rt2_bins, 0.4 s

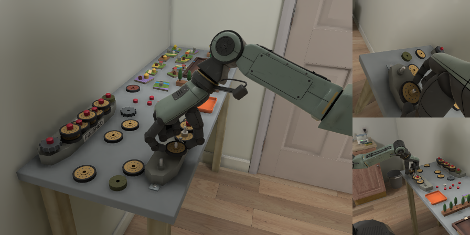R 507 106 781, -4 0 -100, 65 76 -2, 29, tips 21 23 130, 22 89 131, 8 54 75, -14 52 67. Base. Camera 185 562 1198, 50 -70 -51, -80 -59 3

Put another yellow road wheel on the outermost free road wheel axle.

0 128 128 118 128 128 128 197 128 125 129 127 131 129 128 128 128 128 128 128 128 128 128
